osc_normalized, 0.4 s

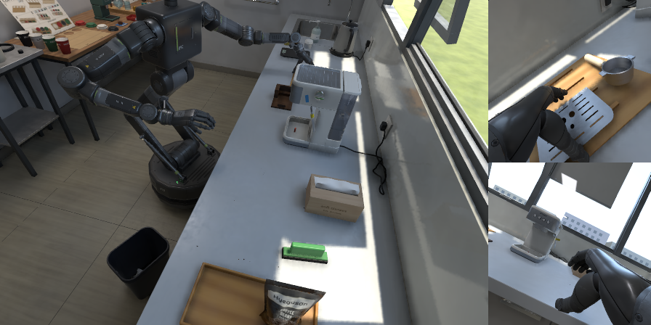R 421 -331 918, 59 43 -68, 68 18 71, 70, tips 15 4 125, 21 90 125, 4 89 125, -12 89 121, -27 90 109. L 535 591 833, 7 -19 -98, -100 -4 -6, 96, tips 16 19 120, 22 -117 119, 4 -114 125, -13 -114 119, -31 -111 98. Base. Camera 962 -1074 1583, -31 66 -68, 87 48 7

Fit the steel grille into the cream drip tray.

[0.000, 0.000, 0.000, 0.000, 0.000, 0.000, -0.46, 0.000, 0.000, 0.000, 0.000, 0.000, 0.000, 0.000, 0.000, 0.000, 0.000, 0.000, 0.000, 0.000, 0.000, 0.000, 0.001, 0.000, -0.065, 0.000, 0.000, 0.000, -1.00, 0.000, 0.000, 0.000, 0.000, 0.000, 0.000, 0.000, 0.000, 0.000, 0.000, 0.000, 0.000, 0.000, 0.000, 0.000, 0.000, 0.000, 0.000]
